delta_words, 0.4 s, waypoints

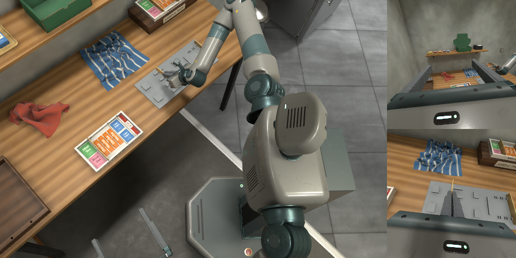R -29 1374 890, -50 71 49, 70 0 71, 3. L -122 907 114, -55 7 83, 83 -11 55, 128. Base. Camera 1496, 7 91 40, 100 -8 0

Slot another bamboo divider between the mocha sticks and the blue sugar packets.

R left 108 down 3 near 133 tipleft 1 close 3 L right 0 tipaway 0 B500500500
